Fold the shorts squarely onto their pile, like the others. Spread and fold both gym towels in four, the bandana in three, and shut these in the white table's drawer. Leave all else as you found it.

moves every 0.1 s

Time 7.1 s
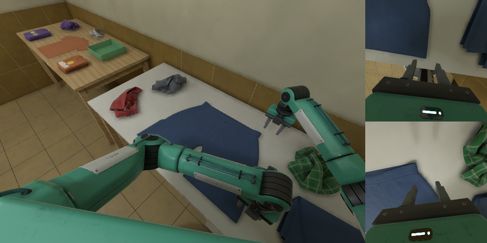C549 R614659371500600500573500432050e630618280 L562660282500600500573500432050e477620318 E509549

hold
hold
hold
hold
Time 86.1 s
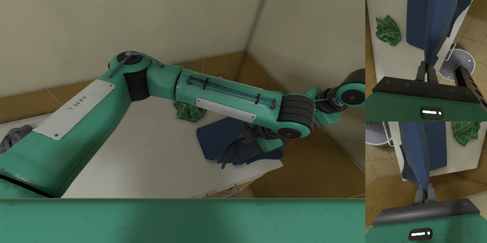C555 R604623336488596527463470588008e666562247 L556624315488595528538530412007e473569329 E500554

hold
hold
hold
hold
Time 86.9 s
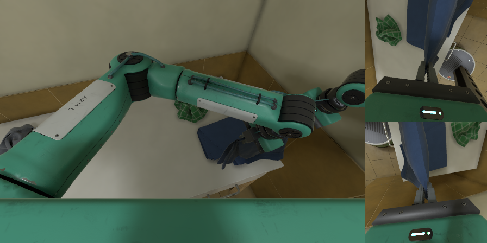C555 R605623336488596527462471588008e667562247 L557623315488595528538530413007e475569329 E500554

R500499499 E483501
E455504
E425508
E406510
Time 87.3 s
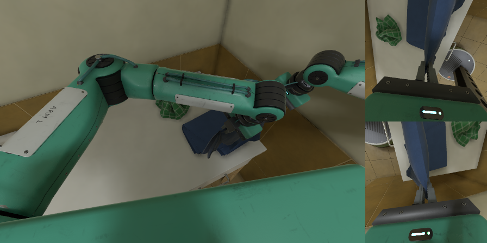C556 R581623355483596524445471578008e660562280 L538623324482595525555530422007e455568321 E488556

E409509
E433507
hold
hold
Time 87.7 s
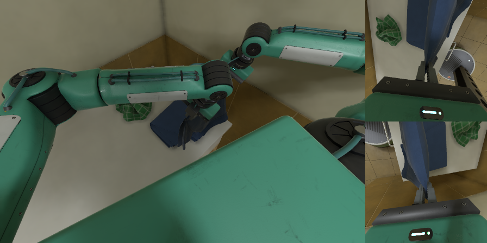C558 R545622371477596518426471560008e641561321 L512623330476595519574530440007e433568304 E472557

hold
hold
hold
hold
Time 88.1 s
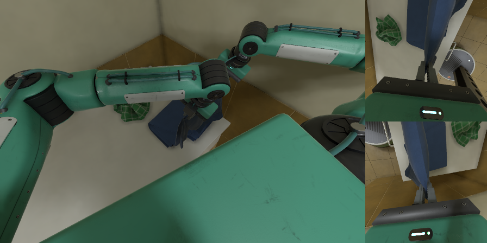C558 R543622371477596518425471559008e640561322 L511623330476595519575530441007e432568303 E472557

hold
hold
hold
hold
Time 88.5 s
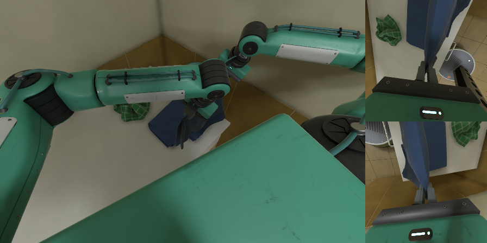C558 R543622371477596518425471559008e640561322 L511623330476595519575530441007e432568303 E471557

hold
hold
hold
hold
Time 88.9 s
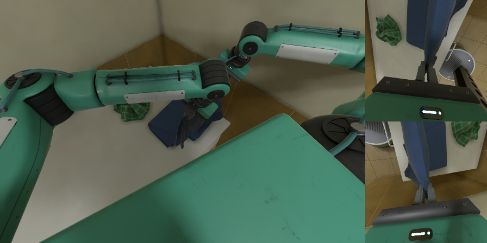C558 R543622371477596518425471559008e640561322 L511623330476595519575530441007e432568303 E471557

hold
hold
hold
hold
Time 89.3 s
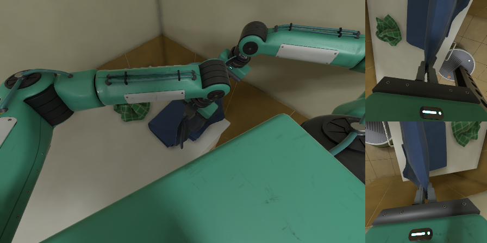C558 R543622371477596518425471559008e640561322 L511623330476595519575530441007e432568303 E471557

hold
hold
hold
hold
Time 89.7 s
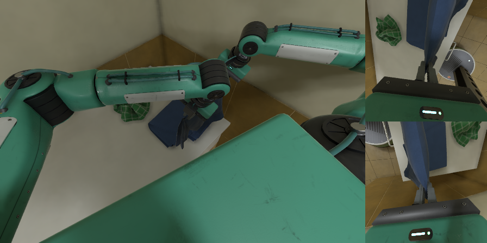C558 R543622371477596518425471559008e640561322 L511623330476595519575530441007e432568303 E471557

hold
hold
hold
hold
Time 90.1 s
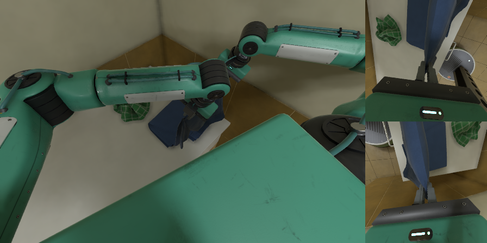C558 R543622371477596518425471559008e640561322 L511623330476595519575530441007e432568303 E471557

hold
hold
hold
hold
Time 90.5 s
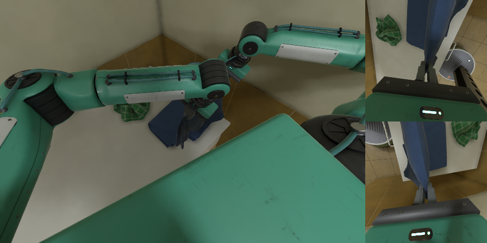C558 R543622371477596518425471559008e640561322 L511623330476595519575530441007e432568303 E471557

hold
hold
hold
hold
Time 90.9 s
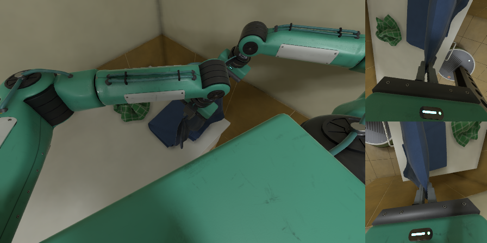C558 R543622371477596518425471559008e640561322 L511623330476595519575530441007e432568303 E471557

hold
hold
hold
hold
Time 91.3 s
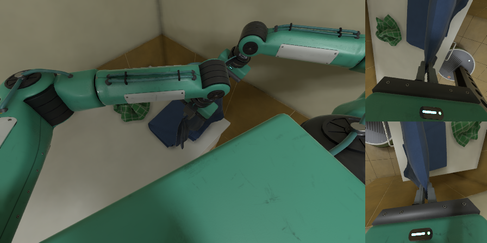C558 R543622371477596518425471559008e640561322 L511623330476595519575530441007e432568303 E471557

hold
hold
hold
R500506500 L500507501
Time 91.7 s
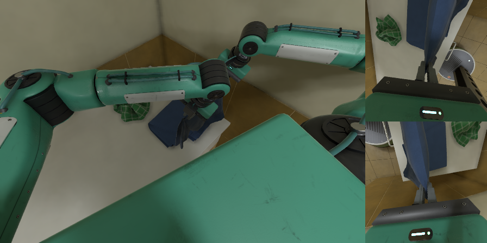C558 R543622371477596518425470559008e640561322 L511623330476595519575530441007e432568303 E471557

R500514502500500499500 L501514503500500499500
R500517504 L500516504499500499500
R500516505 L499516504499501499500
R499515504499500499500 L499515504
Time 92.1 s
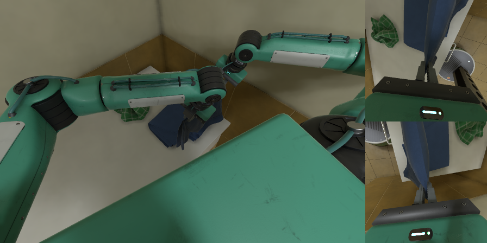C558 R544630374478596518425472560008e639563324 L511631332478596518575528440007e432572303 E471557

R498514503 L498514504500500499500
R496514505 L496514504499500498500
R494513506500500499500 L493513505
R491512506 L491513507
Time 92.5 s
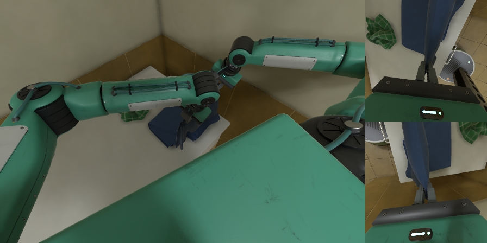C558 R541637377479596517424473560008e636566328 L509637335479596517576526440007e431576302 E471557

R490512507500501499500 L489513507500500499500
R489512507499501499500 L489512507
R489511507499500499500 L489511507499500499500
R490511507499500499500 L489511507499500498500
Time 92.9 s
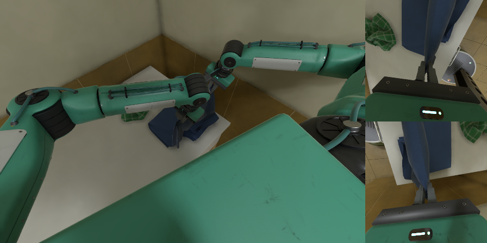C558 R537643380481597515424475560008e631570333 L504643339481597515576524440007e428578301 E471557

R490511507499500498500 L490511507499500498500
R490511507499500498500 L490511506499500498500
R490511507499500498500 L490511507499500498500
R489510507499500498500 L489511507498500498500
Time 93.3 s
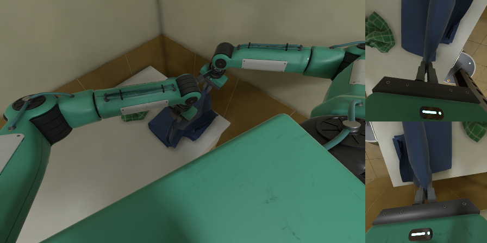C558 R533649384484598513423479561008e625575338 L500649343484598513577521440007e424582299 E471557

R489510507499500498500 L489510507498500498500e495503498
R489510507499500498500 L489510507499500498500
R489509507499500498500 L489509507499501498500
R488509507498500498500e481506513 L488510506498500498500
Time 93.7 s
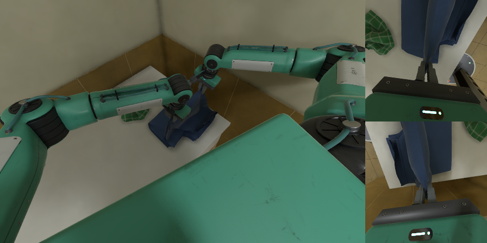C558 R528654388487599511423483561008e618579342 L495653347487599511577517439007e421583298 E471557

R488508507498500498500 L488509506498500498500
R493504504 L493505504
L497500500
hold
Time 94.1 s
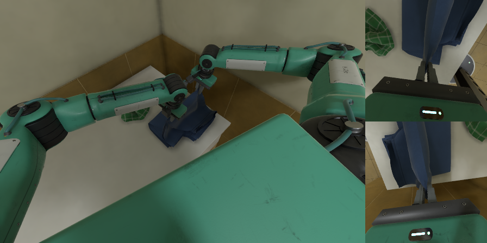C558 R526656390488599509422485561008e614580345 L493656348488599509578515439007e420585297 E472557

L500498498
hold
hold
hold
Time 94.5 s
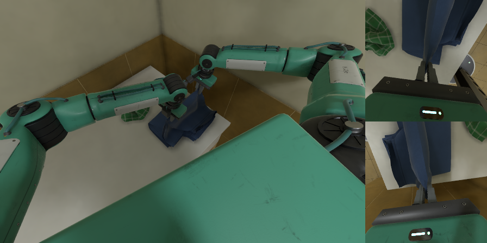C558 R526656390488599509422485561008e614580345 L493656348488599509577515439007e420585297 E471557

hold
hold
hold
R495503502499500498500 L496504502499500498500
R491509505498500497500 L491509505498500497500
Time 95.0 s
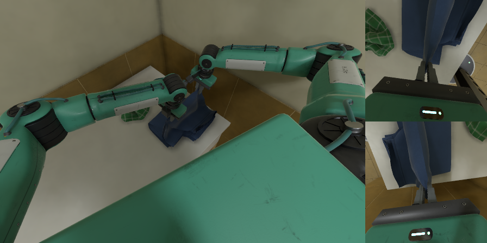C558 R525656390489599509422486561008e612580346 L492656349489599509578514438007e419585297 E472557

R488511507498500497500 L488511507498500497500
R489511507498501497500 L489511507498500497500
R490510506498501497500 L491510506498500497500
R491510506498500497500 L491510506498500497500
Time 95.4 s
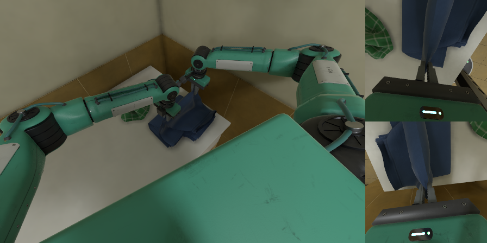C558 R521662394494600505422492562008e605584350 L488662352493600505578508438007e418589295 E472557

R490510507498500497500 L490511506498500497500
R490510507498500497500 L489511506498500497500
R489510506499500497500 L489510506498500497500
R489510506499500497500 L489510506498500497500
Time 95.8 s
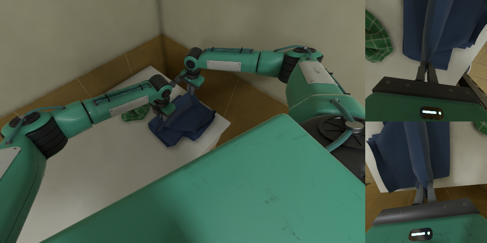C558 R516667397498600502422497562008e596587353 L483667356498600502579503438007e417592293 E471557

R490510506498500497500 L490511506498500497500
R491510507497500497500 L490510506498500496500
R490510507497500496500 L490510506497500496500
R489510506498500496500 L490510506497500496500
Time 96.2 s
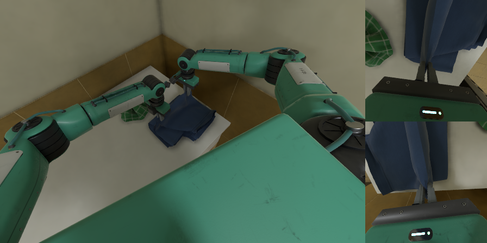C558 R512672401503600498422504562008e587590355 L479672359503600498579496438007e417595292 E471557

R490510506498500496500 L490510507497500496500e507504501
R490510507497500496500 L490510507497500496500
R490510507497500496500 L490510506498501497500
R490510506498500496497 L490511505498500496500
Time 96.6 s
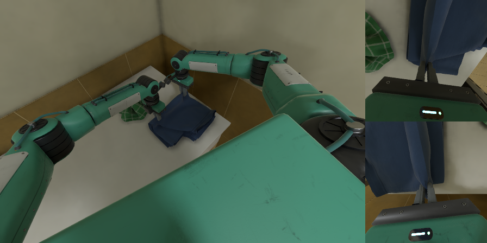C558 R507677404509599493422512562008e575593357 L475677363509599493578489438007e419597292 E471557

R490510506498500497500 L491511505497500496500
R491510506497500497500 L491511505497500496500
R492511505497500496500 L491511505497500496500
R491512505498500495500 L491512505497500496500
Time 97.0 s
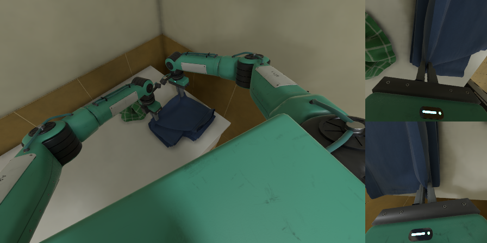C558 R504683407514598488423519561008e563596357 L471683366515598489577481439007e423600292 E471557

R491512506498500496500 L491512506497500496500
R492510505498500496500 L492511505497500496500
R495506502 L495507501
R498501500500500499500
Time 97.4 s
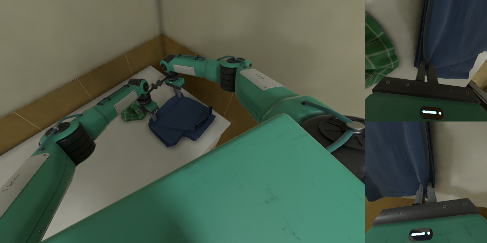C558 R500687410520597485424525560008e551598356 L468688368520597484576475440007e431602293 E471557

hold
hold
hold
hold
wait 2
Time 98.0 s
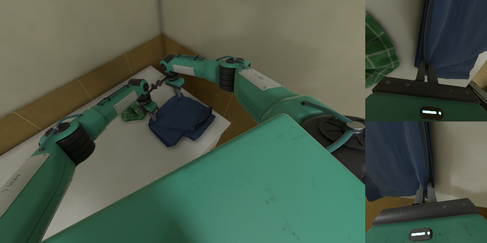C558 R500687410520597485424525560008e550598356 L468688369520597485576475440007e431602293 E471557

hold
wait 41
R500500499499500499532 L499500499499500499533
R499501499 L499501499
R498500499499500499500 L499500498499500499500
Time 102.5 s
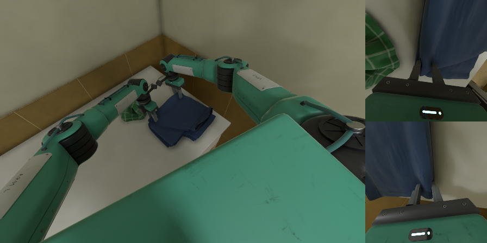C558 R500688410521597484424526560038e548599355 L468688369520597484576474440039e432602293 E471557

hold
hold
R500497498
R497494500501500501500 L497494500501500501500
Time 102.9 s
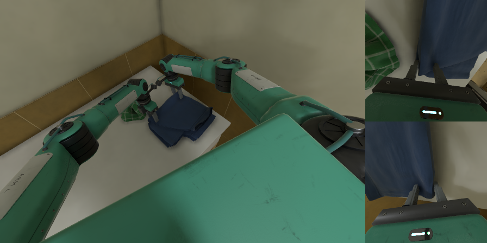C558 R500688410521596483424527560040e547599355 L468688369521596483576473440040e433602293 E471557

R494491503502500502500 L494490503502500502500
R494487503502500502500 L493487503502500502500
R496486502502500502500 L495486501502500502500
R498486500502500503500 L497485500503500502500
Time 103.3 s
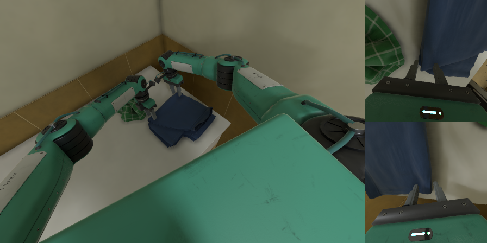C558 R498683412518597486424523560040e549597356 L465684371518597486576477440040e429600293 E471557

R499486498502500503500e509492504 L499486499502500503500
R500486498502500503500 L500487498502500503500
R500486498502500503500 L501487497502500502500
R502487497502500502500 L500487497502500502500e494492502
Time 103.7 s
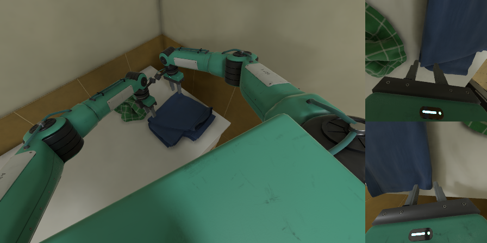C558 R498678412514598489423518561040e556593358 L465678371514598489577482439040e424598293 E471557

R502487496502500502500 L502487497502500502500e495491502
R503488496502500503500 L503487496502500503500
R504487495502500503500 L503487495502500503500
R504487494502500502500 L505487494502500502500
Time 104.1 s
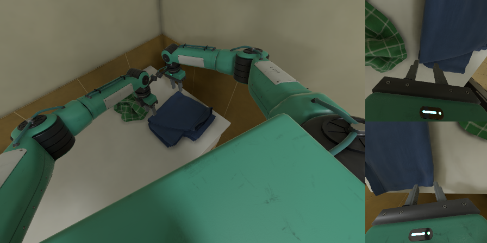C558 R499673411510599492422513561040e564591359 L466673370510599492578487439040e420594293 E471557

R505487494502500502500 L505488493502500502500
R506487493502500503500 L506488493502500502500
R508487493502500503500 L507487493502500502500
R510488491502500502500 L509487491502500503500
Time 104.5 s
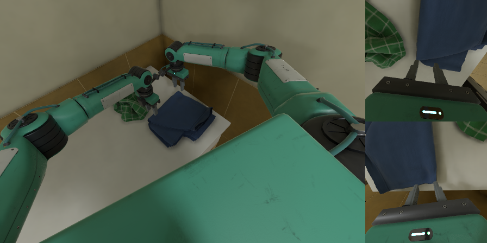C558 R502668409506600496422508562040e573589359 L469668367507600495578492438040e416592293 E471557

R509488491502500502500 L509488491502500503500
R505492494 L506493493
R502497497
R499499498
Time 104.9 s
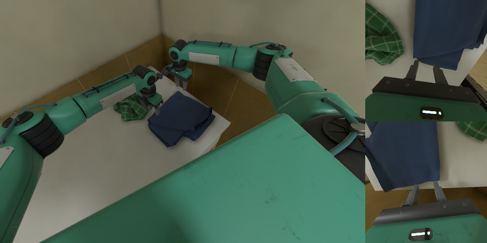C558 R504665407504600497421505562040e578588358 L472665365504600497578495438040e415590293 E471557

hold
hold
hold
R502499495500507500540 L494497490501499500500
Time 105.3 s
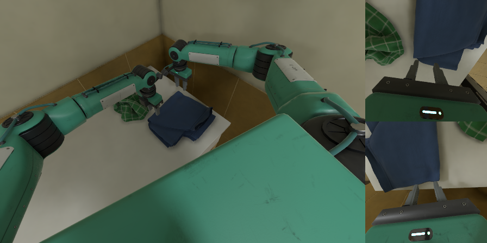C558 R504665406504600497421505562040e578588358 L472665365504600497578495438040e415590293 E471557

R504499492500513500540 L487495483501498500500
R504499490501514500540 L483495480500498500500e477496491
R503500490501514500540 L484495480500498500500
R505501491501515500529 L485495481500497500500
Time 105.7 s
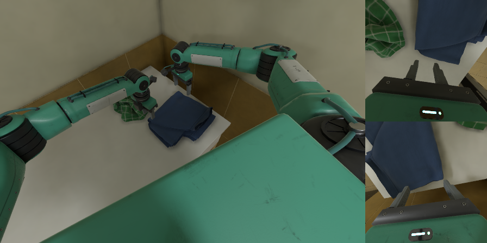C558 R506665403504600497436504577102e582589357 L466664358504600498580495441040e405589289 E472557

R505501491501515501500 L485496480500497501500
R505502491500514501500 L484496480500498501500
R505502490500514500500e504500499 L484496480500498500500
R504502490501515500500 L484496480500497500500
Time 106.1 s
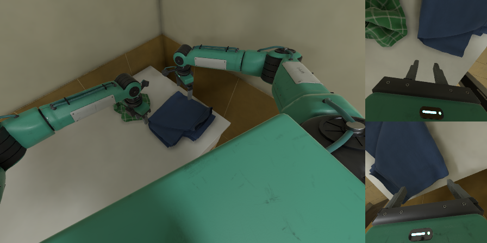C558 R508667400502600497455504589110e586589356 L459662350503600498583496444040e395589283 E471557

R503502490501515500500 L484495480500497500500
R505503489500514500500 L485495480500498500500
R505503489500514500500 L485496481500498500500
R505504489501514500500 L485496481500497500500e483495487
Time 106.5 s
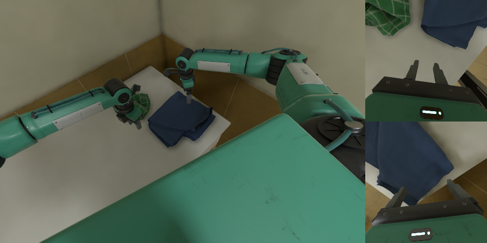C558 R510669396502600498476503597110e590590354 L452661342503600499585497447040e386588276 E472557

R505504490501514500500 L485496480
R505504490500515500500 L484496480500498501500
R505504489500515501500 L484496480500497501500
R505504489501514501500 L484495480500497500500
